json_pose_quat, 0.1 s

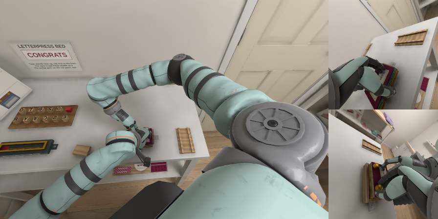R 407 -163 869, 1 0 -100, -97 -26 -1, 14, tips 13 26 104, 18 53 105, 3 52 105. L 320 -174 862, 1 -2 -100, -49 87 -2, 52, tips 13 -7 104, 18 -72 106, 4 -72 105. Base. Head -40 49. Camera 90 -50 1414, 45 -42 -79, -64 -77 5
{"right": {"position": [0.407, -0.163, 0.869], "rotation": [0.000, -0.793, 0.610, -0.004], "gripper": 0.014, "thumb": [0.013, 0.026, 0.104], "index": [0.018, 0.053, 0.105], "middle": [0.003, 0.052, 0.105]}, "left": {"position": [0.320, -0.174, 0.862], "rotation": [0.005, -0.255, 0.967, -0.010], "gripper": 0.052, "thumb": [0.013, -0.007, 0.104], "index": [0.018, -0.072, 0.106], "middle": [0.004, -0.072, 0.105]}, "base": [0.000, 0.000, 0.000], "head": [-0.698, 0.850]}

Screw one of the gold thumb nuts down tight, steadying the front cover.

{"right": {"position": [0.408, -0.164, 0.869], "rotation": [-0.001, -0.628, 0.778, 0.001], "gripper": 0.012, "thumb": [0.013, 0.028, 0.104], "index": [0.017, 0.054, 0.105], "middle": [0.004, 0.052, 0.105]}, "left": {"position": [0.320, -0.173, 0.855], "rotation": [0.001, -0.255, 0.967, 0.002], "gripper": 0.054, "index": [0.018, -0.073, 0.106], "middle": [0.003, -0.073, 0.106]}, "head": [-0.697, 0.851]}
